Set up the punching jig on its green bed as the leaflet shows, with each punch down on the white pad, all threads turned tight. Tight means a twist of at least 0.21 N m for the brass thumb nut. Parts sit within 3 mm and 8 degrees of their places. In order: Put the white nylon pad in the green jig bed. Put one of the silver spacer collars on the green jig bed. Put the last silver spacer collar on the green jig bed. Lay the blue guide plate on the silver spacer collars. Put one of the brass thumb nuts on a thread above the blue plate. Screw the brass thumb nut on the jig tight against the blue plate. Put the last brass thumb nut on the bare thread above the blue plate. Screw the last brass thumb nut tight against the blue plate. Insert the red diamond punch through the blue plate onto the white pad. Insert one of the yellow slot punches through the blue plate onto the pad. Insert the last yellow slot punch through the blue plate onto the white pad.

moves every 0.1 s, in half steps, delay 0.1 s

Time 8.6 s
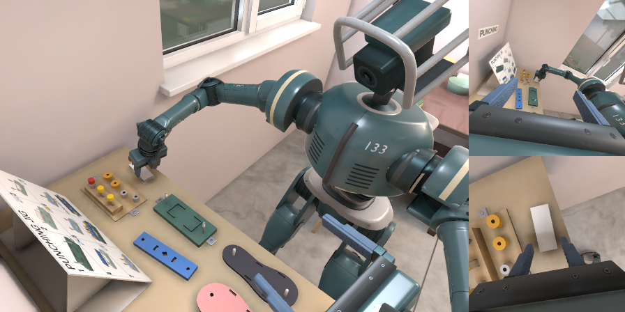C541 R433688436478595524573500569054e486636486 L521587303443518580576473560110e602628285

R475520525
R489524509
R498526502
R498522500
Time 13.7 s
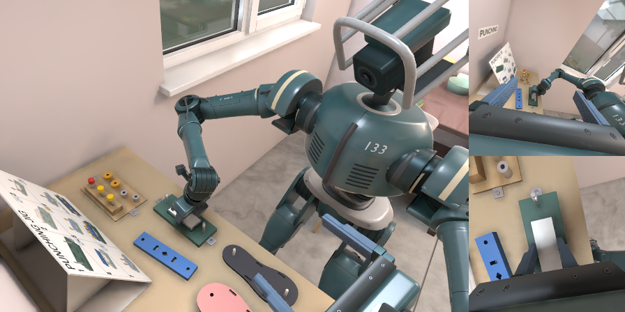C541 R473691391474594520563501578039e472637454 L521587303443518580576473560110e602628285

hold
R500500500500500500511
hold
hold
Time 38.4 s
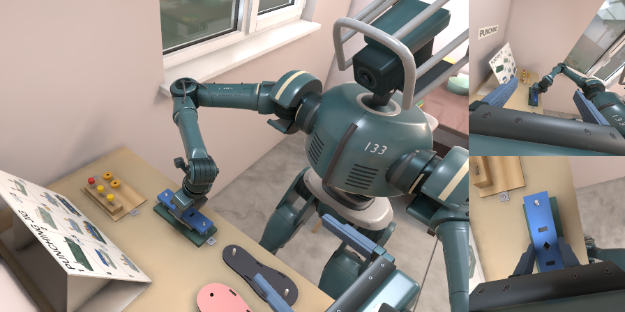C541 R473684392476595519562500578044e468622453 L521587303443518580576473560110e601628285

R500508500
hold
hold
R500500500500502500500
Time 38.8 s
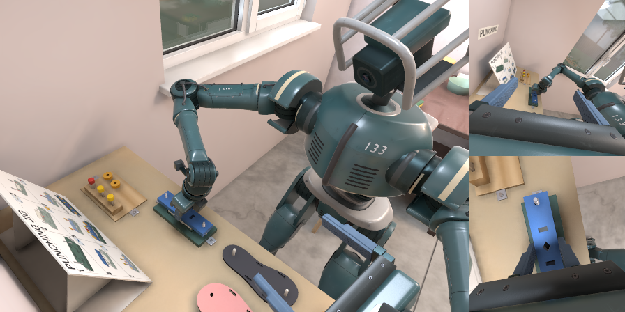C541 R473686392476595519562500578044e468623453 L521587303443518580576473560110e601628285

hold
R500502500500500500510
hold
hold
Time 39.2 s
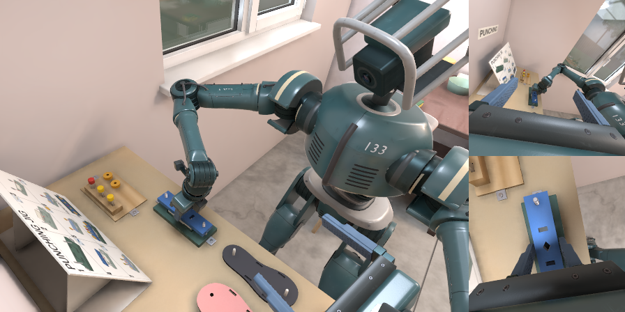C541 R473687392476595519563500578052e468623453 L521587303443518580576473560110e601628285

hold
R500490500500498500500
R500472500500494500500
R498456500498480498500
R494450501498464496500
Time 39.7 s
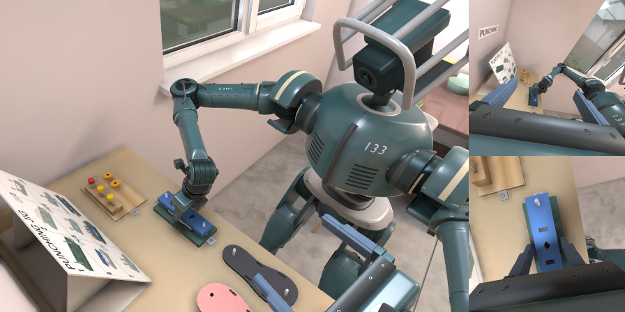C541 R473685392476595519562500579054e468622454 L521587303443518580576473560110e601628285

R484456504497450494491
R473470509497444492500
R459482515497442492500e515476561
R450492522497440494500
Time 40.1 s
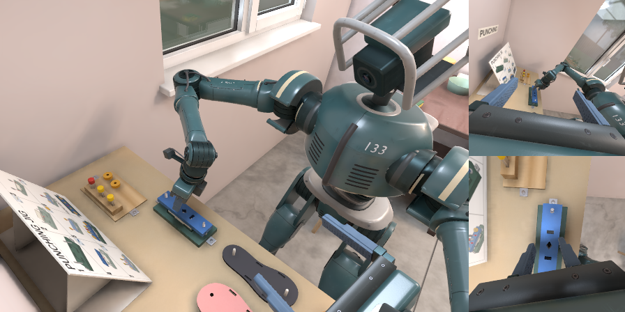C541 R470675393475596508532500595045e470618462 L521587303443518580576473560110e601628285

R444498525499440494500
R443500527499440494500
R441500527501440494500
R443500527501440494500
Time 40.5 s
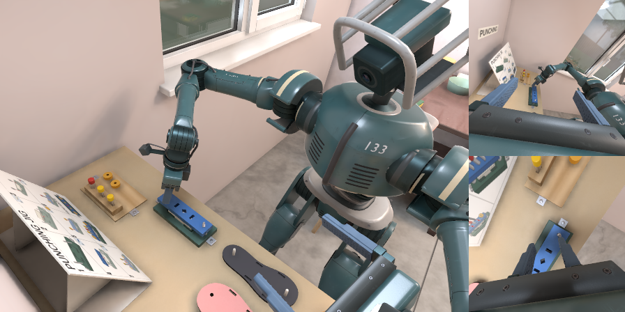C541 R458674398478598497488500599045e474615474 L521587303443518580576473560110e602628285

R445500527501440494500
R443500529501440494500
R443500529504440496500
R443500529504440496500
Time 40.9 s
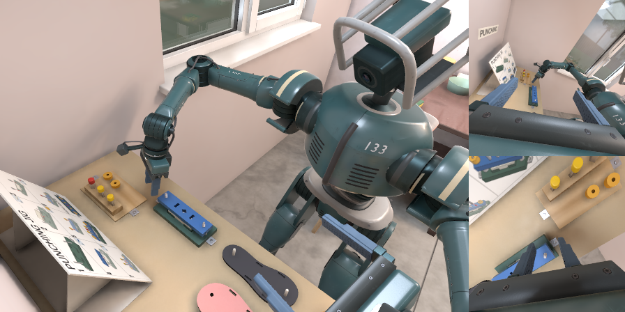C541 R447674403485598491452501588045e477614480 L521587303443518580576473560110e602628285

R443500529506440495500
R443500529506440497500
R445500529506440497500
R443500531506440497500
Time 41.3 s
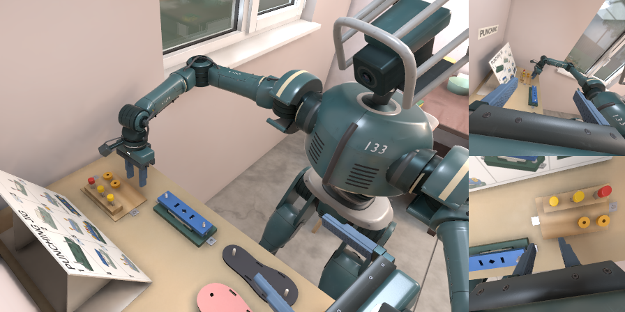C541 R435674409493599490419500559045e476614479 L521587303443518580576473560110e602628285

R443500531506440499500
R443502531506440501500e487496475
R449508528506440501500
R454516523506440501500
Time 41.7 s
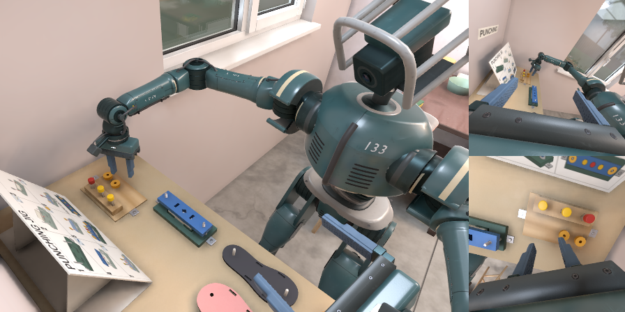C541 R421674417499600493401500514045e474614474 L521587303443518580576473560110e602628285

R466528518506442501500
R477536513506444503500
R489538509504454504500
R496532504504466502500
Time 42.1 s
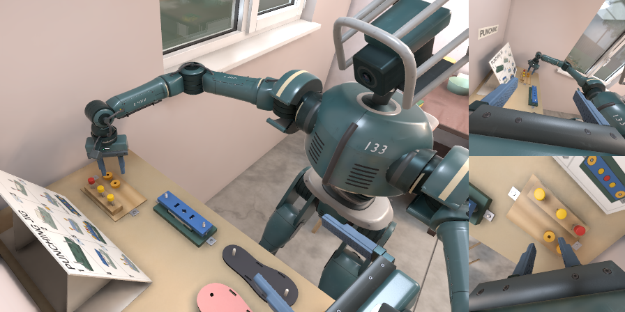C541 R414679421501600497403500476045e472616469 L521587303443518580576473560110e602628285

R498520502502480502500
R498508498
R500502500500498500500
hold
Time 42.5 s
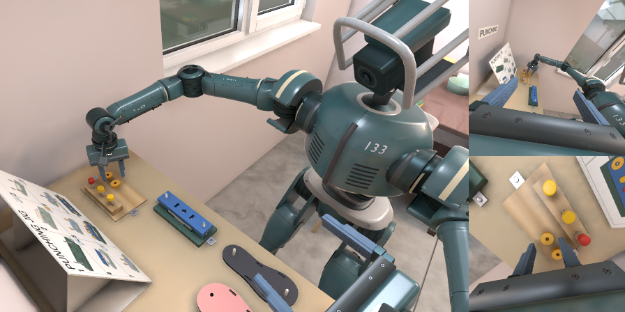C541 R413684421500600500411500455045e471617468 L521587303443518580576473560110e602628285

hold
R500516500500502500497
R500530500500504500497
R498534500
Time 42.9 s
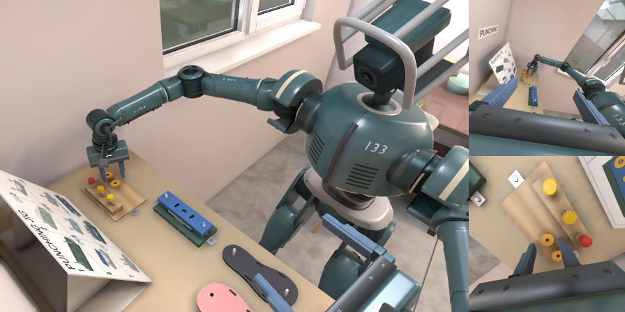C541 R413686421500600500410500455044e471618467 L521587303443518580576473560110e602628285

R498528500
R500526502
R500522500
R500514500
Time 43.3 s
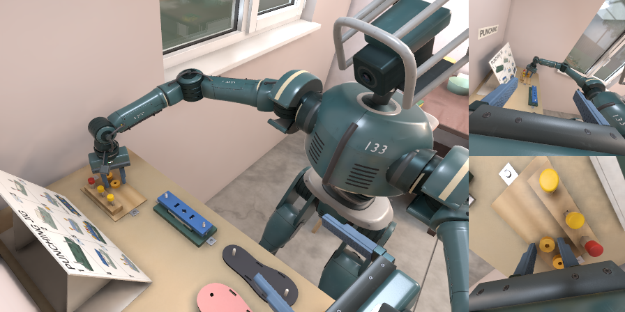C541 R413693422500600500410500457042e471620466 L521587303443518580576473560110e602628285

hold
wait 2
R500500500500500500460
R500500500500500500460
R500500500500500500460
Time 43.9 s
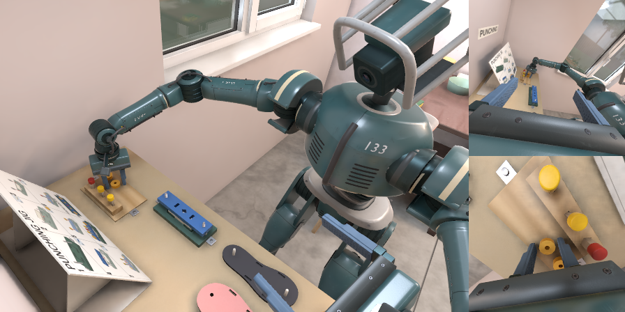C541 R413694422500600500410500456042e471621466 L521587303443518580576473560110e602628285

R500500500500500500467
hold
hold
R500490500500498500500
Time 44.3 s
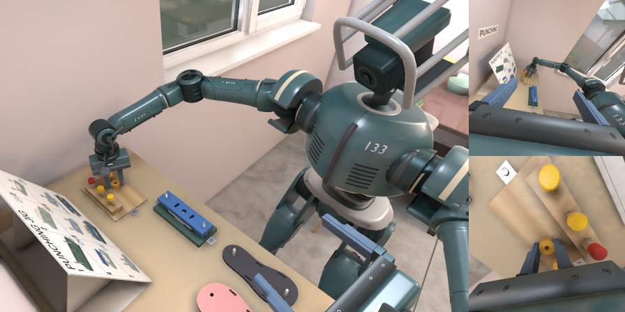C541 R413694422500600500410500457027e471621466 L521587303443518580576473560110e602628285

R500472500500492500500
R500454500500480500500
R500444500500464500500
R502440498500452500500
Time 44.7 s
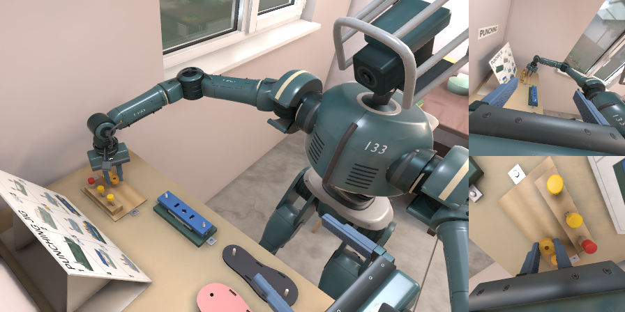C541 R413687422500600500415500447027e471619467 L521587303443518580576473560110e602628285

R509444495500446500500
R521452492500444500500
R531462488500442500500
R541474485500442500500
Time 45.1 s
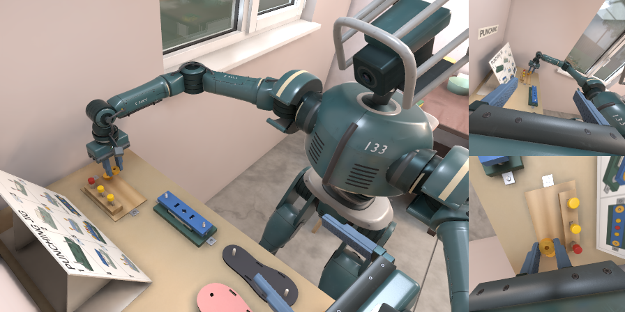C541 R416676420500600500443500418027e472616469 L521587303443518580576473560110e602628285

R552486480500444500500e509486523
R560494477500444498500
R563498475500442498500
R565500474500442500500
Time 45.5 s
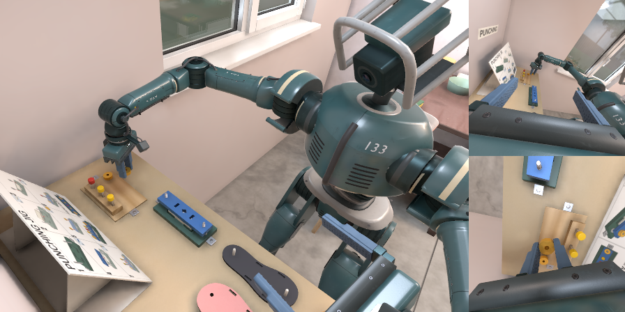C541 R425673417499600500477500403027e474613474 L521587303443518580576473560110e601628285

R565498474500444500500
R565498474500444500500
R565500474500442500500
R565500474500442500500
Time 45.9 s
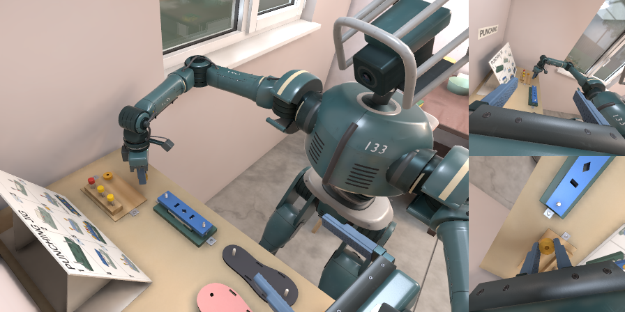C541 R441673410499600500525501403027e475613477 L521587303443518580576473560110e601628285

R565500474500444498500
R562506477500444498500
R552514480500444500500
R535514486500456500500
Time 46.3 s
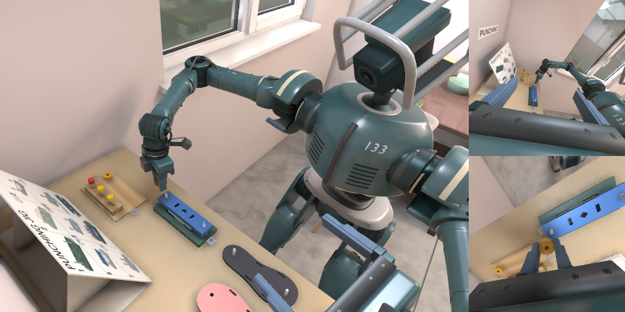C541 R455674405499600500563501422027e476614477 L521587303443518580576473560110e601628285

R517508494500478500500
hold
hold
hold
R498504500
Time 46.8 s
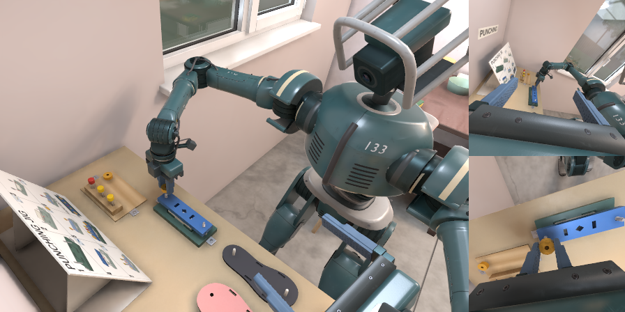C541 R458676404499600500574501433027e475614477 L521587303443518580576473560110e602628285

R496510502
R496512502
R498510502
R498510502
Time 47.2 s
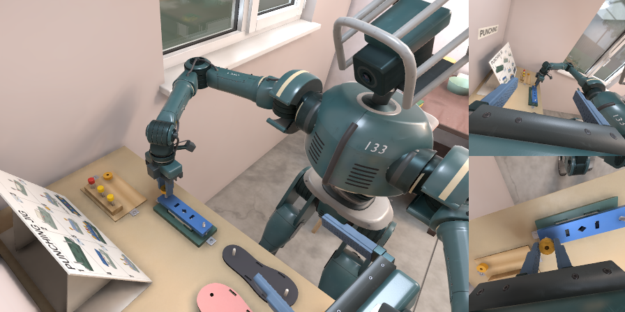C541 R457678404499600500574501432027e475615477 L521587303443518580576473560110e602628285

R498510500
R500510500
R500510500
R500510500
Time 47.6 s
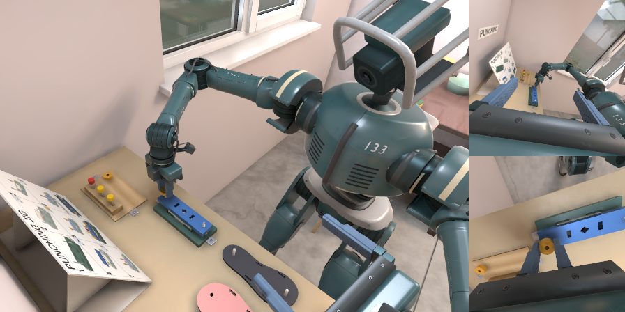C541 R457680404499600500574501432027e475615477 L521587303443518580576473560110e602628285

R500510500
R500510500
R500510500
hold
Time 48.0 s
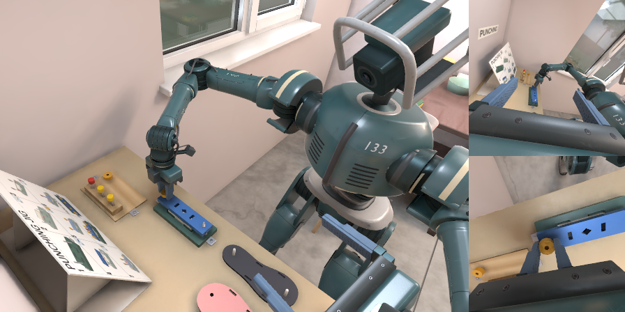C541 R457682404499600500574501432027e475616477 L521587303443518580576473560110e602628285

hold
hold
R498502500500550500500
R498502500500600500500e498494496
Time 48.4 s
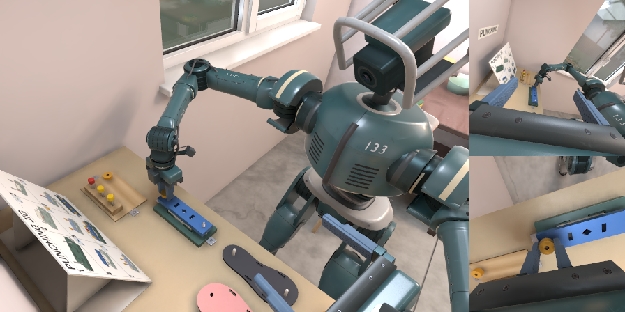C541 R457682404499600500571501430027e475616477 L521587303443518580576473560110e602628285

R498502500500622500500
R498502500500624500500
R498502500500622500500
R498502500500622500500
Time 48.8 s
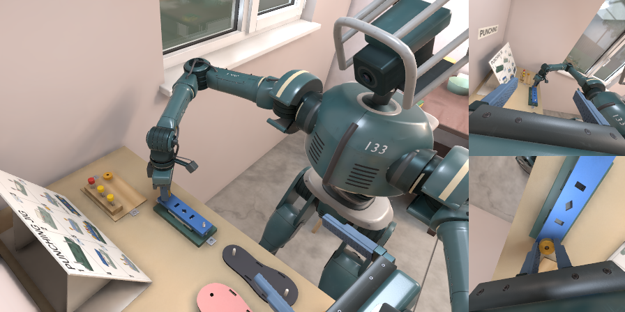C541 R457682404499600500491500400027e475615476 L521587303443518580576473560110e602628285

R498502500500622500500
R498502500500624500500
R498502500500624500500
R498502500500624500500e500498502
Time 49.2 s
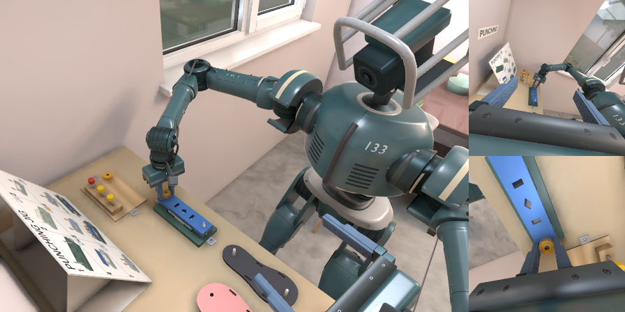C541 R457683404499600500424500435027e475616476 L521587303443518580576473560110e602628285

R498502500500624500500
R498502500500624500500
R498502500500622500500
R498502500500624500500
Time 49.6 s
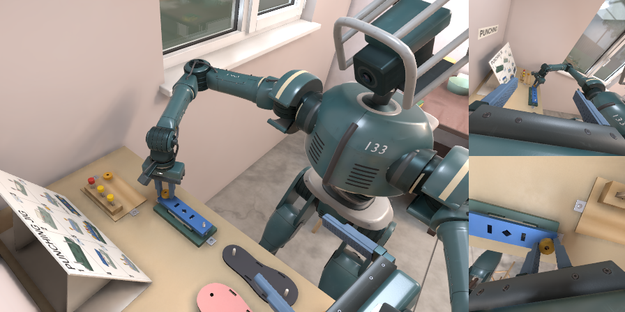C541 R457683404499600500402499519027e475616477 L521587303443518580576473560110e601628285

R498502500500624500500e500496502
R498502500500624500500
R498502500500624500500
R498502500500624500500
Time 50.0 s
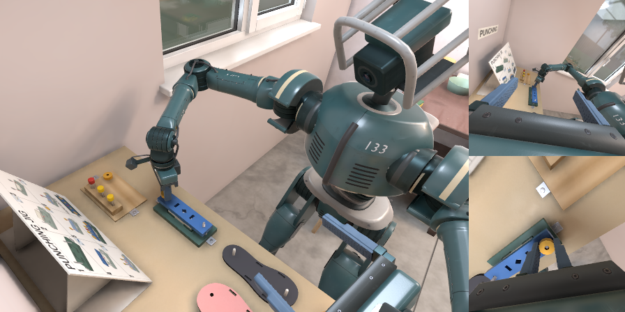C541 R457683404499600500465500594027e475616477 L521587303443518580576473560110e602628285

R498502500500622500500
R498502500500622500500
R498502500500622500500e498494496
R498502500500624500500
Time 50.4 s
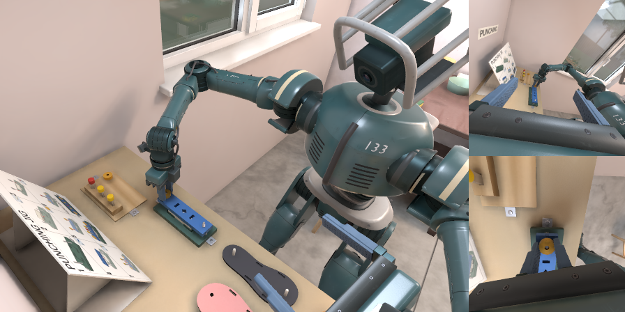C541 R457683404499600500551501586027e475617477 L521587303443518580576473560110e602628285

R498502500500624500500
R498502500500616500500
R498502500500574500500
R498502500500528500500
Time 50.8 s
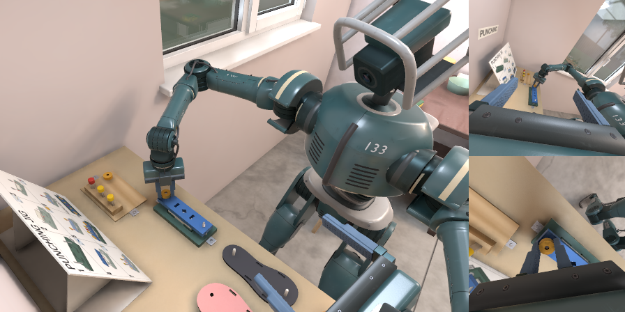C541 R457683404499600500598501520027e475617477 L521587303443518580576473560110e601628285

hold
hold
R498502500500490500510
R498502500500472500509
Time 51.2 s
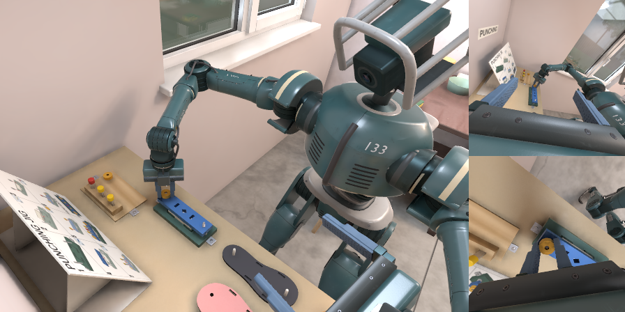C541 R457683404499600500599501514027e475617477 L521587303443518580576473560110e601628285

R500502500500434500500
R502500500500398500500
R502500500500382500500
R500500500500378500500
